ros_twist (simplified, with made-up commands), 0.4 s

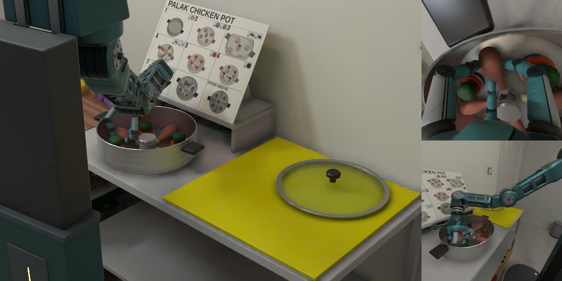R 509 287 30, -11 18 -98, 55 -81 -21, 43, tips 0 -32 152, 29 17 152, -21 12 150. Base. Camera -947 -932 978, 76 47 -46, 53 -85 1

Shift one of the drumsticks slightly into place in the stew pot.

twist: {linear: {x: 0.003, y: 0.010, z: 0.007}, angular: {x: 0.17, y: 0.00, z: -0.08}}
gripper: {position: 0.028}
thumb: {thumb_x: 0.000, thumb_y: 0.000, thumb_z: 0.000}
index: {index_x: 0.000, index_y: -0.002, index_z: 0.000}
middle: {middle_x: 0.000, middle_y: 0.000, middle_z: 0.000}
cmd_vel: {linear: {x: 0.000, y: 0.000}, angular: {z: 0.000}}
